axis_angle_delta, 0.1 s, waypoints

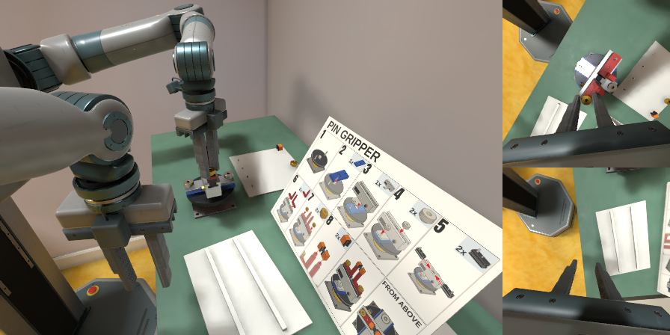R 486 -218 148, 0 0 -100, 99 10 0, 44. L 537 87 150, 0 0 -100, 46 89 0, 30. Base. Camera 666 -472 519, -4 84 -55, 100 2 -3

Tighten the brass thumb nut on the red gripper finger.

right position: 0.0 0.0 0.0
left position: 0.0 0.0 0.0; rotation: 0.00 0.00 1.00 50.4; gripper: 2.9
base: 0.0 0.0 0.0
